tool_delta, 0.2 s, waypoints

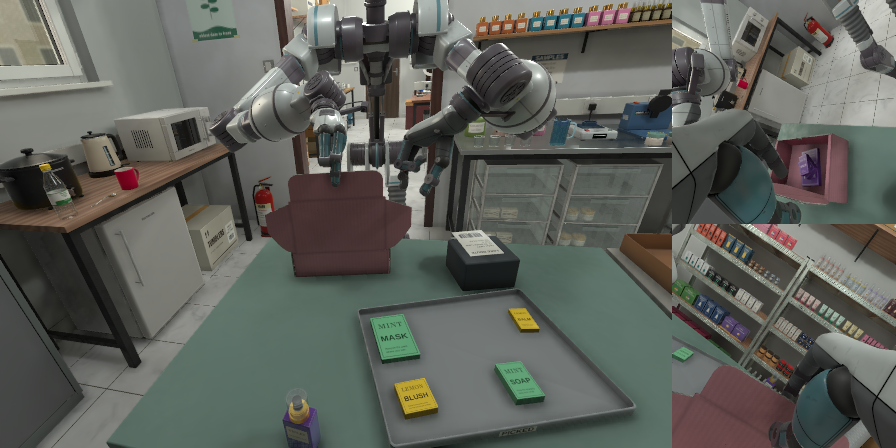R -18 223 672, -2 91 -40, -3 -41 -91, 11, tips 21 35 153, 23 80 155, 9 54 93. L 157 251 680, -32 91 -27, 65 1 -76, 20, tips 21 -30 154, 23 -86 155, 9 -55 93. Base. Camera 479, -3 45 89, 100 7 0

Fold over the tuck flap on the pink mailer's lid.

R501494499489500500495t500502500i500495500m500500500 L500500499500500500499t501499499i499499500m500500500
